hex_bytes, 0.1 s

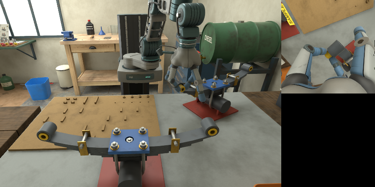R 160 298 616, 0 100 1, 90 0 45, 18, tips 0 -20 155, 105 0 152, 0 17 154, -107 0 151. Base. Camera 487, -1 46 89, 100 2 0

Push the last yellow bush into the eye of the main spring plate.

800800800800800800FAA8008008007EC8008098007EF7FC800800800800800800
